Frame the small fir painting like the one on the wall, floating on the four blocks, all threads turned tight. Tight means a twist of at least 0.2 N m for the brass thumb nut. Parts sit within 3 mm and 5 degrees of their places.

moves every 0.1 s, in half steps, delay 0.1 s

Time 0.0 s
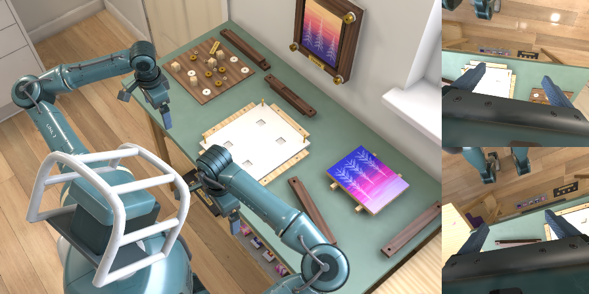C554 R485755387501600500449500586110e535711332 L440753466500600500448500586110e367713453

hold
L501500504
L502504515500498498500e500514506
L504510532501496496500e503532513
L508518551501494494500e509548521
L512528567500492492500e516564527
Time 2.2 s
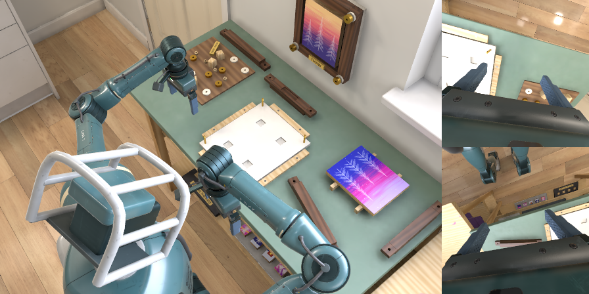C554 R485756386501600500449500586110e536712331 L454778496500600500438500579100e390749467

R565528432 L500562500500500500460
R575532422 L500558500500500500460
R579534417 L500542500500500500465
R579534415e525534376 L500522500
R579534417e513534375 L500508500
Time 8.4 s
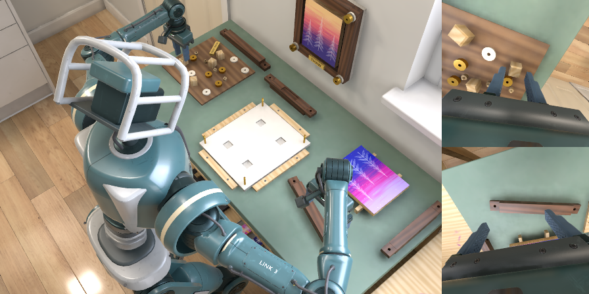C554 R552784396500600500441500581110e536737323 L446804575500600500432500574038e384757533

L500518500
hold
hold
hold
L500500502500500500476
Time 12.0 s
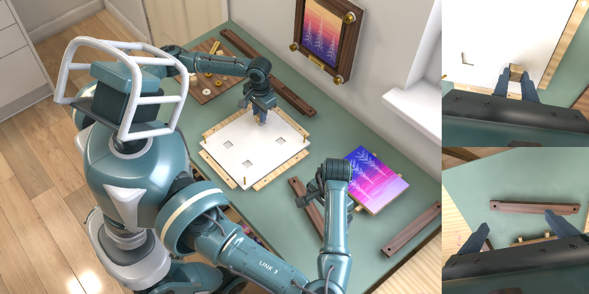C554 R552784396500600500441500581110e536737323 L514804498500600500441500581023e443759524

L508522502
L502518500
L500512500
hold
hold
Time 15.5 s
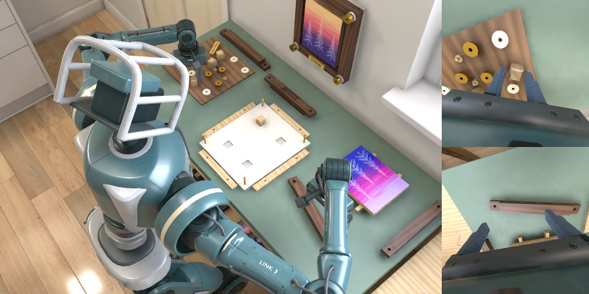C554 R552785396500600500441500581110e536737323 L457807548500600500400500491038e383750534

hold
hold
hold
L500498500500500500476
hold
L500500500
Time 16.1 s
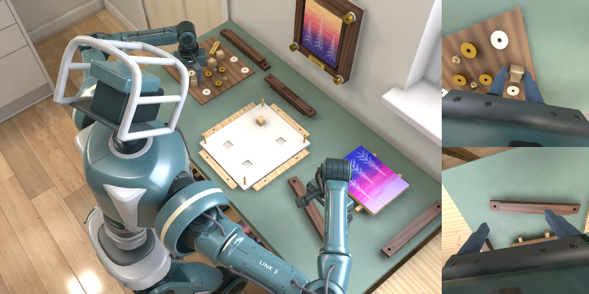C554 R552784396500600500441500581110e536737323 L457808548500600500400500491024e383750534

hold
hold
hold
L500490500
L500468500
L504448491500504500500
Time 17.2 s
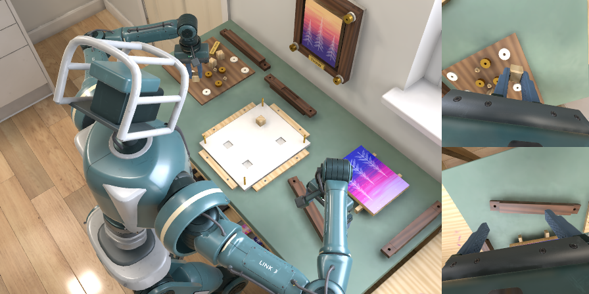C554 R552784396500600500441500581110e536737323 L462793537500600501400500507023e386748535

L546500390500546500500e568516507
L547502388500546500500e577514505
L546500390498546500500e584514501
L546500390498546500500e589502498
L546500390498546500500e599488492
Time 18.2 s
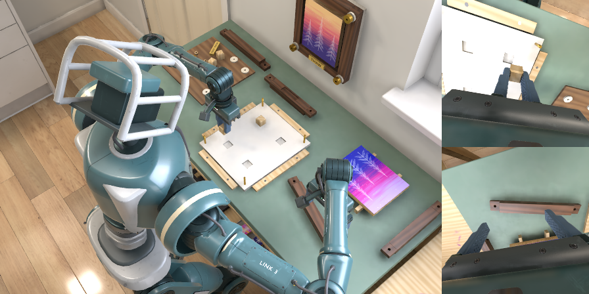C554 R552785396500600500441500581110e536737323 L486797479500600500440499580023e433754531

L501536494500502500500
L500516500
hold
hold
L500512500
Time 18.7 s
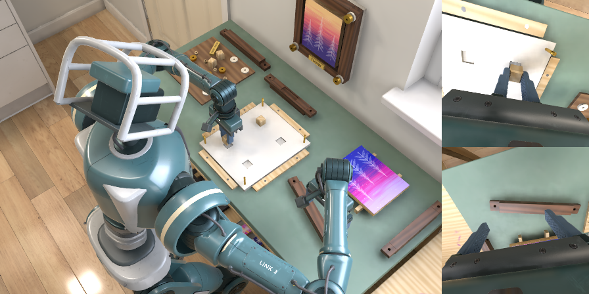C554 R552784396500600500441500581110e536737323 L486803477500600501441499581023e433757530

L502524500498500500500
L502524500
L500518500
L500514500
hold
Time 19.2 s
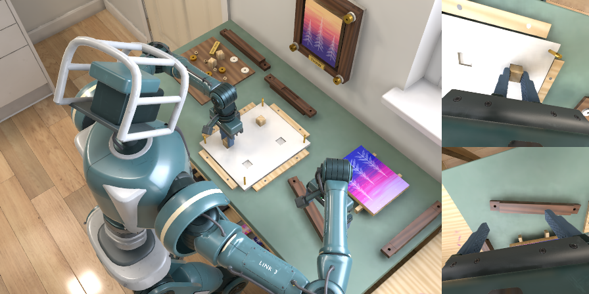C554 R552784396500600500441500581110e536737323 L487807477500600500441500581023e432759530

hold
L501504502500498500515
hold
hold
hold
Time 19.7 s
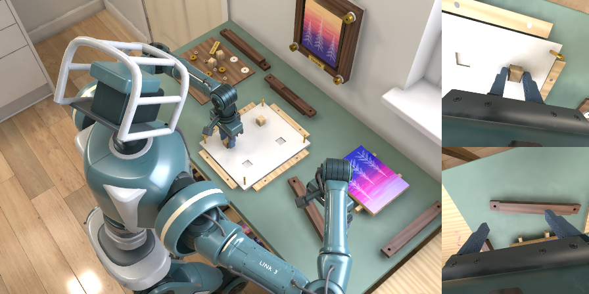C554 R552785396500600500441500581110e536737323 L487808477500600499441500580036e432759530

L500486500
L500464500
L498448514500496500500
L497444536500486500500
L495456569500474500500
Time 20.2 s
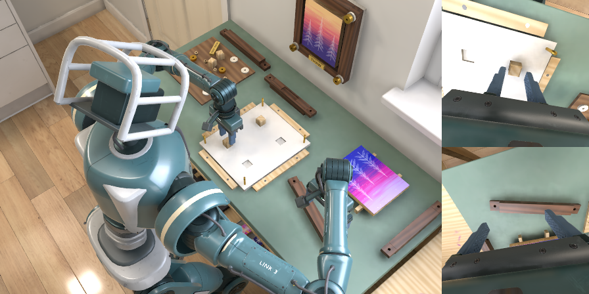C554 R552784396500600500441500581110e536737323 L487802478500600500440500580038e432756531

L493480601500464500500
L492496620500456500500
L491502626500454500500e432482516
L491500624502456500500
L493498624502454500500
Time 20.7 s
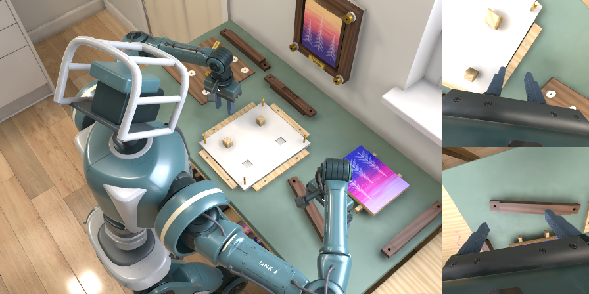C554 R552784396500600500441500581110e536737323 L485796509500600499414500551038e413750537

L494500622500454500500
L491500624500454500500
L491500624502456500500
L493500624502456499500
L493500624500454498500
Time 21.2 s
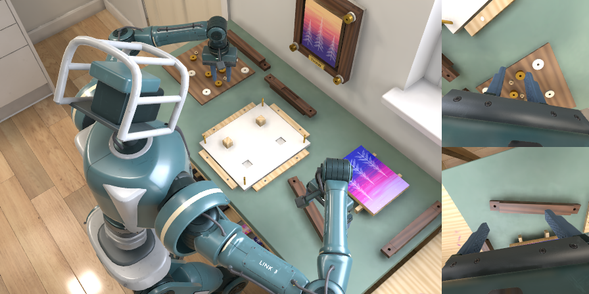C554 R552784396500600500441500581110e536737323 L483796544499600499400500509038e408748537

L493500624500454500500e523490500
L495502618502456500500e533488498
L496504614502458500500e545488495
L496516588502468500500
L499532545502484500500
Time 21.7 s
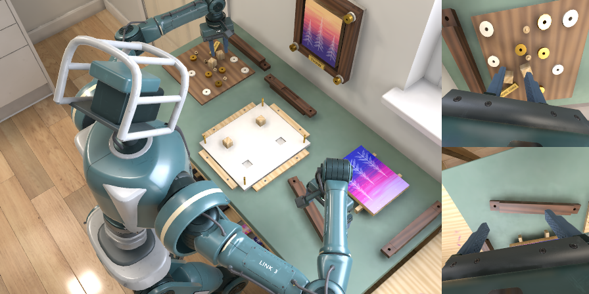C554 R552785396500600500441500581110e536737323 L481797576500600499405500468038e417746536

L502532515502494500500
L503516505
hold
L500500498
hold
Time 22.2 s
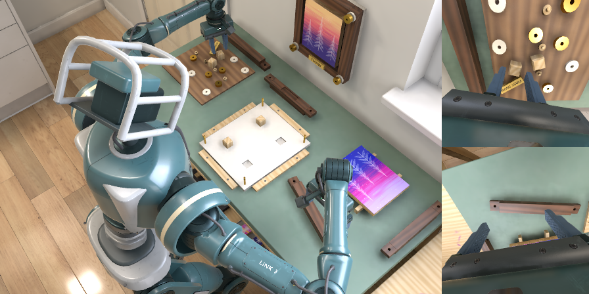C554 R552784396500600500441500581110e536737323 L480802580500600500407499463038e419747536

hold
L502512500
L501524502
L501528502
L500524502
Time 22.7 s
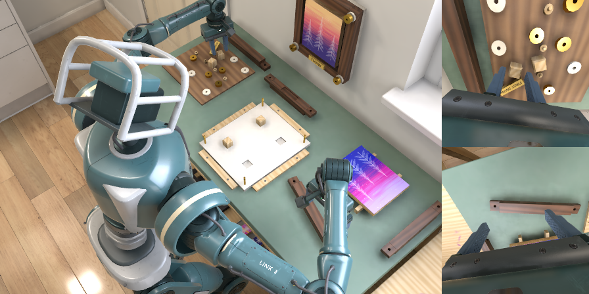C554 R552784396500600500441500581110e536737323 L481805580500600500407500463038e420749536

L500514500
L500504500
hold
hold
L500500500500500500476
hold
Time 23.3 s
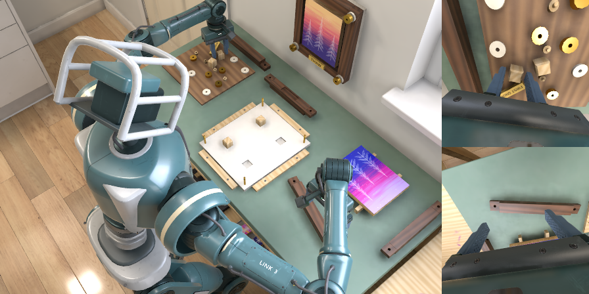C554 R552784396500600500441500581110e536737323 L481808580500600500407500463037e420750535

hold
hold
hold
hold
L500488500
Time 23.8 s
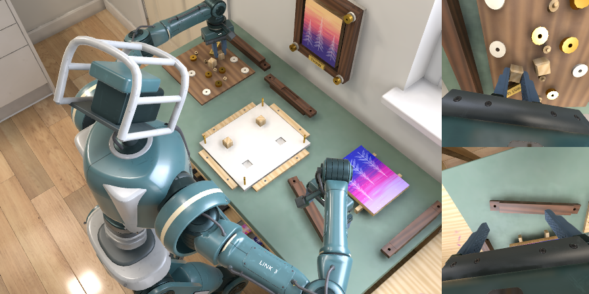C554 R552784396500600500441500581110e536737323 L481808580500600500407500464023e420750535

L500464498
L505444487500506500500
L515434467500512500500
L530444439500522500500
L543466410500534500500e498492501
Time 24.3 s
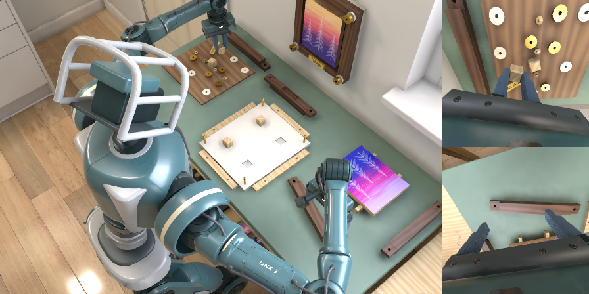C554 R552784396500600500441500581110e536737323 L483795575500600500405500470023e418746536

L552486392500540500500e506498500
L556498384498542500500e517504496
L556502384498542501500e529506493
L556500386500542502500
L556500384500544500500
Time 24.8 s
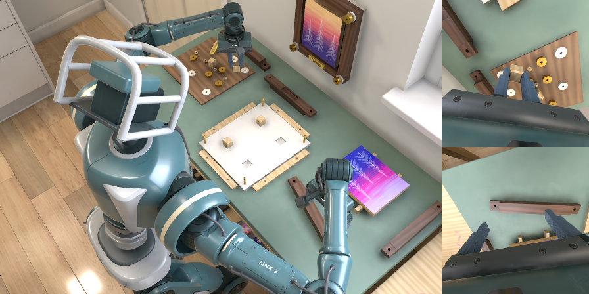C554 R552785396500600500441500581110e536737323 L497792545500600500400500508023e422746536

L556500386498544500500
L556500386498542500500
L557502382500542500500
L556502384500542500500e570500466
L556500386498542500500e574492461
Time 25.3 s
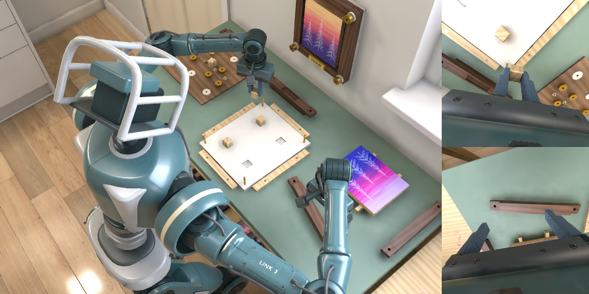C554 R552784396500600500441500581110e536737323 L513793512499600500412499547023e438749530

L556498386498542500500
L556500386500542500500
L551512397500538500500
L540532423499530498500
L525548451499520498500
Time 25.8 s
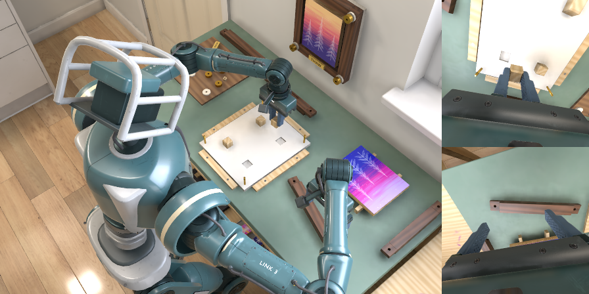C554 R552784396500600500441500581110e536737323 L528795481499600500438500578023e460749513

L510552478
L503538495
L500518500500500500500
hold
hold
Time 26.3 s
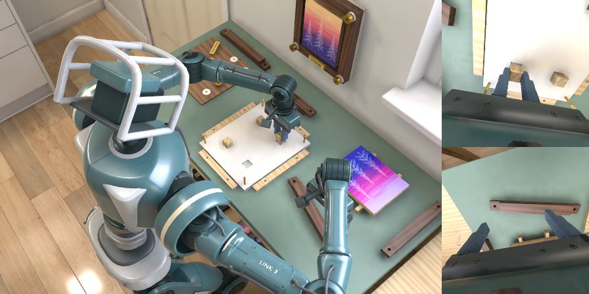C554 R552784396500600500441500581110e536737323 L529804478500600500441500581023e461753511

L500510502
L501520502
L501522502
L500516500
L500508500
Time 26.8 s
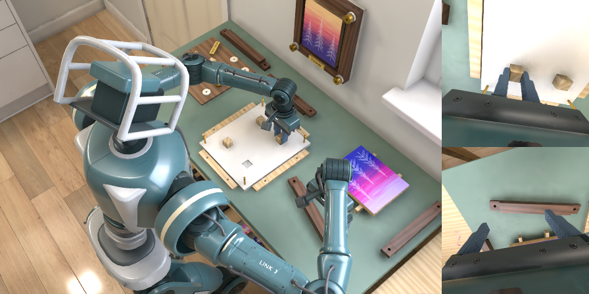C554 R552784396500600500441500581110e536737323 L529807478499600500441500581023e461755511

hold
hold
L500502500500500500515
hold
hold
hold
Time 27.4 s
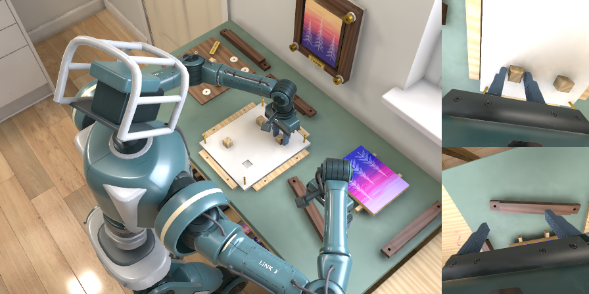C554 R552784396500600500441500581110e536737323 L529808478500600500441500581038e461755511

L500486500
L500462502e502474507
L492444516500492500500
L476444537500478500500
L457458565500462500500
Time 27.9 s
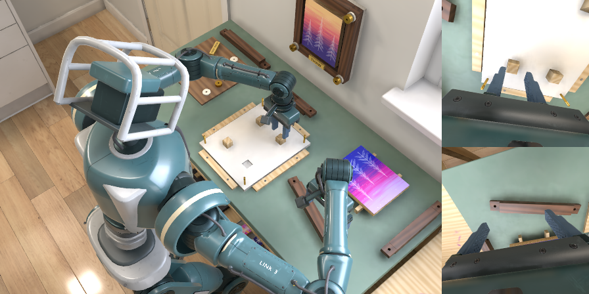C554 R552785396500600500441500581110e536737323 L528799481500600500437500578038e460751512

L441482592500448500500
L433496609500438500500
L430500612500436502500
L429500610500436502500e412496548
L431500608500438500500
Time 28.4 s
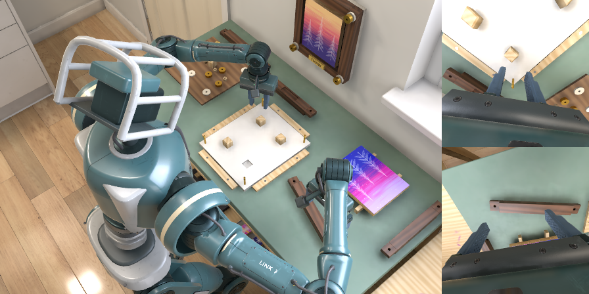C554 R552784396500600500441500581110e536737323 L511796508500600500406500535038e441751527

L431500610500438500500
L431502610500436502500
L431500610501436502500
L431498608501438502500
L431500610500436500500
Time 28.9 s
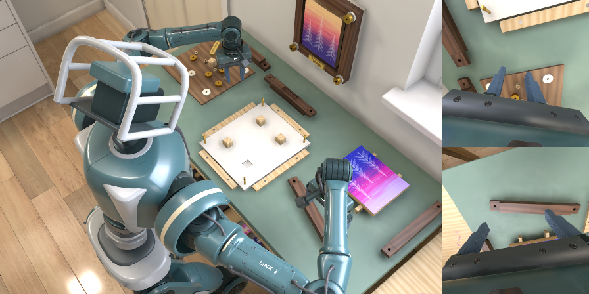C554 R552784396500600500441500581110e536737323 L493795538500600500403500475038e419750536

L431502610500436500500e447486507
L434502607500440500500
L440504600500444500500
L452518576501456502500
L476534539502476500500
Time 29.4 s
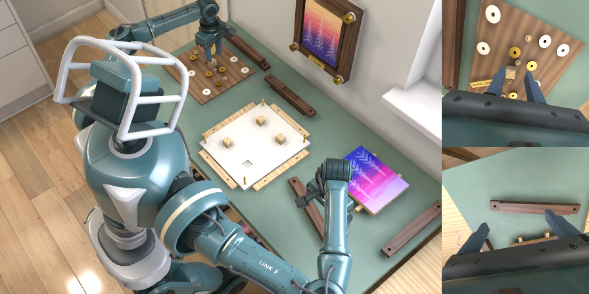C554 R552784396500600500441500581110e536736323 L475797567500600499432500427038e406748537

L492534515
L499518504
hold
L500500498
hold
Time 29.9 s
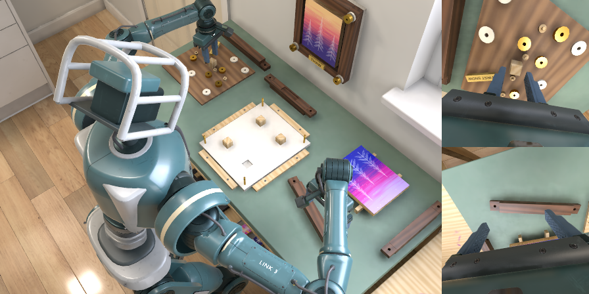C554 R552784396500600500441500581110e536736323 L473802571500600500437500422038e405750537

L500506500
L502518499
L505524497
L502526499
L500518500
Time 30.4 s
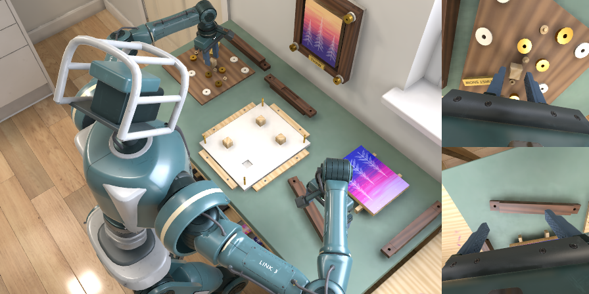C554 R552784396500600500441500581110e536736323 L473806570500600500437500423038e405751537

L500508500
L500502500
hold
hold
L500500500500500500476
hold
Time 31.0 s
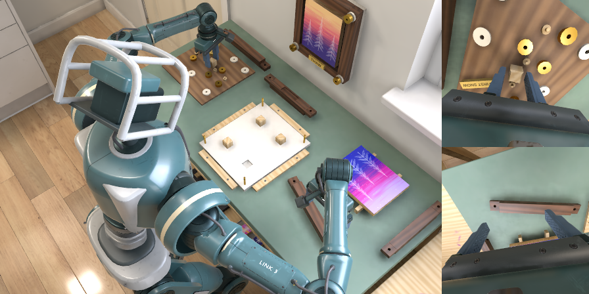C554 R552784396500600500441500581110e536736323 L473808570500600500437500423035e405752537

hold
hold
hold
hold
L500488500
L500466498500502500500
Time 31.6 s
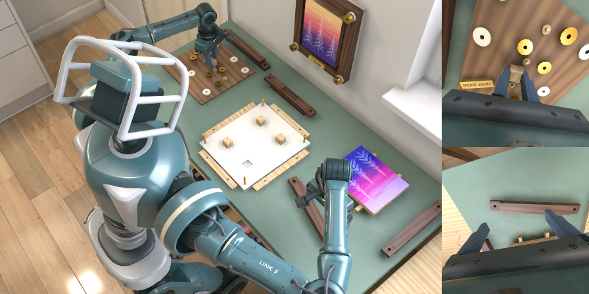C554 R552784396500600500441500581110e536736323 L473808570500600500437500423023e405751537

L503446488500506500500
L507436473500512500500
L513444448500524502500e495480503
L521464417500540500500e495486503
L527484393500550500500e502500500
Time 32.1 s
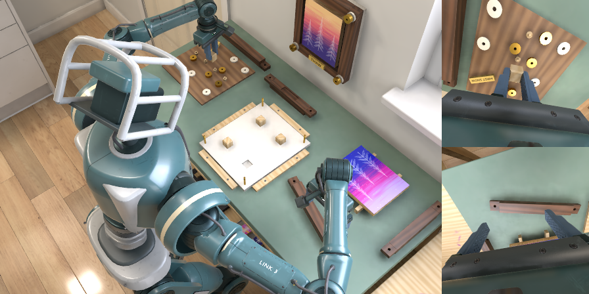C554 R552784396500600500441500581110e536737323 L475794564500600500429500430023e404747537

L529494384500554502500e508502500
L530500382498554501500
L532502382498554500500
L532502382498554500500
L529502384498554500500
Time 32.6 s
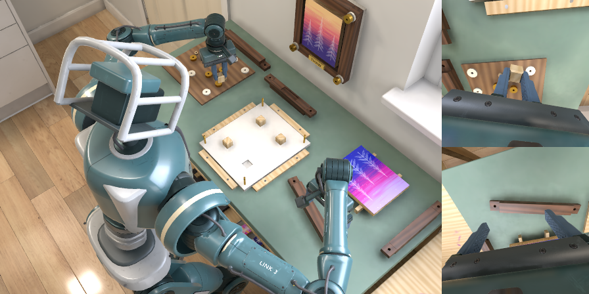C554 R552784396500600500441500581110e536737323 L483792533500600501404500472023e408748537

L529502384500554500500
L530500382500554500500
L531500384498554500500
L531500386498554501500e578504478
L529500384500554500500e584496472
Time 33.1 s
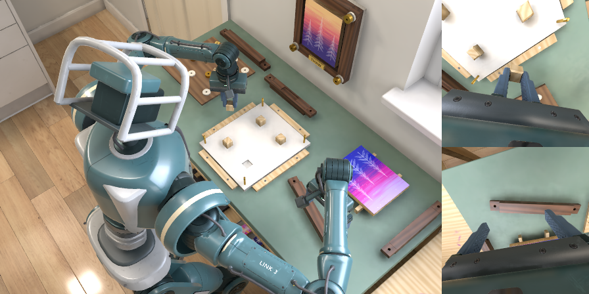C554 R552784396500600500441500581110e536737323 L491792500500600500403500524023e424752534

L529500384500552500500e584478470
L532500382498554500500e588480461
L531500384498554500500
L527514402498546500500
L518536428498532500500
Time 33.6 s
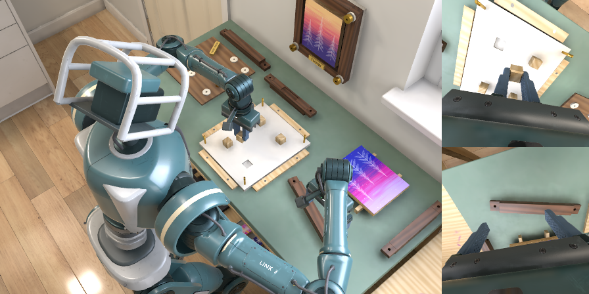C554 R552785396500600500441500581110e536737323 L499792468500600500428500569023e448749523

L511550457498518500500
L504550483500508500500
L501534496
L500514500
hold
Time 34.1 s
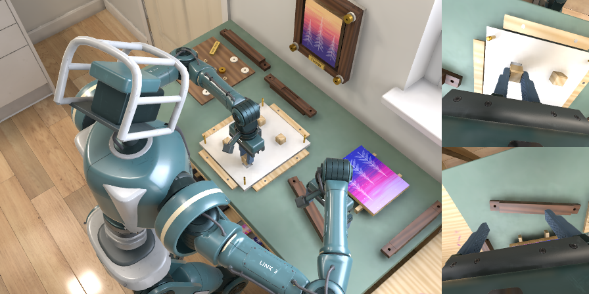C554 R552784396500600500441500581110e536737323 L501803457499600500441500581023e455755517

hold
L501510502
L501522502
L500522502
L500518500
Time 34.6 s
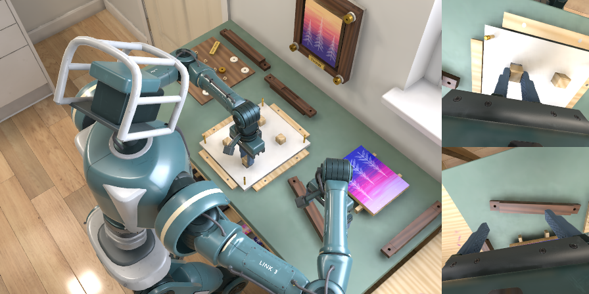C554 R552784396500600500441500581110e536737323 L502806457499600500441500581023e455756517

hold
hold
hold
R500500500500500500460 L500504500500500500540
L500504500500500500540
